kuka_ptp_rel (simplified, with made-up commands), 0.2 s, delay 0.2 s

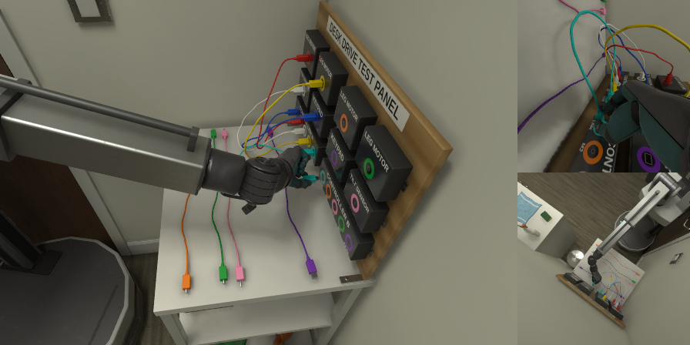R joints -6 73 270 64 -54 -152, 863 225 90, 72 25 -65, -31 95 1, 0, tips 15 36 121, 16 63 122, 7 33 70, -8 28 64, -17 31 56. Torso joints 710. Base. Camera 803 -301 644, -7 69 -72, 99 13 2

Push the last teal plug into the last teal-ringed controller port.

GRIP(0.4)
SET_thumb({thumb_x 1.0, thumb_y -0.5, thumb_z 0.3})
SET_middle({middle_x 0.1, middle_y 0.3, middle_z -1.2})
